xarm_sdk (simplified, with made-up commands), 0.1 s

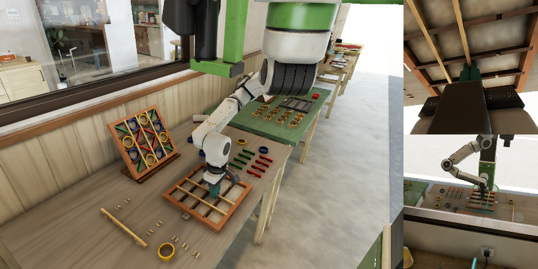R 493 39 20, 0 0 -100, 1 -100 0, 6. Base. Camera 175 571 650, 51 -70 -51, -80 -60 2
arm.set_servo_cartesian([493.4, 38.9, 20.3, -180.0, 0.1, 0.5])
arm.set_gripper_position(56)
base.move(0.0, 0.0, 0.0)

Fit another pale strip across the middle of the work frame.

arm.set_servo_cartesian([493.5, 38.9, 19.0, -180.0, 0.0, 0.4])
arm.set_gripper_position(192)
